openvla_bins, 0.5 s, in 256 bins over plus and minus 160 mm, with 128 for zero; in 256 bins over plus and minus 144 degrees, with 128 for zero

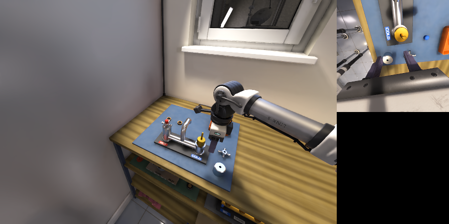R 178 126 508, 0 81 58, 39 -54 75, 58. Base. Camera 526, 0 -82 -58

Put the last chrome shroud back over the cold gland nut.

151 184 122 128 125 125 136 128 128 128
